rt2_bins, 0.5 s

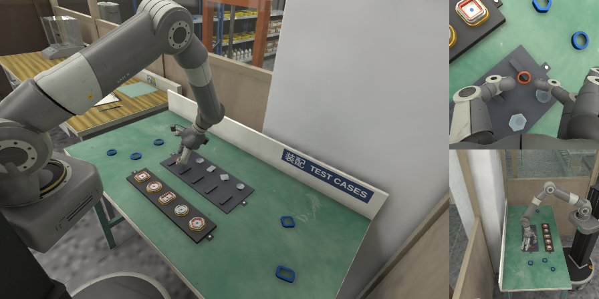R 567 -80 34, -7 49 -87, 92 37 14, 32, tips 0 -29 158, 30 123 158, 0 27 160, -30 124 158. Base. Camera -180 -493 685, 78 22 -58, 31 -95 6

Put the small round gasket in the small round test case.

0 130 128 123 129 127 129 201 128 128 128 128 128 128 128 128 128 128 128 128 128 128 128
